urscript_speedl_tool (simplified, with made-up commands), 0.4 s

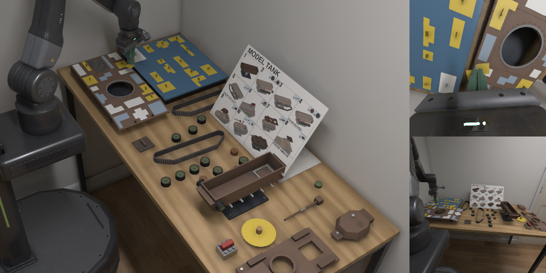R -224 1192 1709, 0 100 0, -54 0 -84, 1. Base. Camera 2102, 4 68 73, 100 -5 0

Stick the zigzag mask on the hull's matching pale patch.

speedl(in_tool([-0.110, 0.188, 0.019, 0.00, 0.01, 0.84]), a=5)
rq_move(255)
set_base([0.000, 0.000, 0.000])
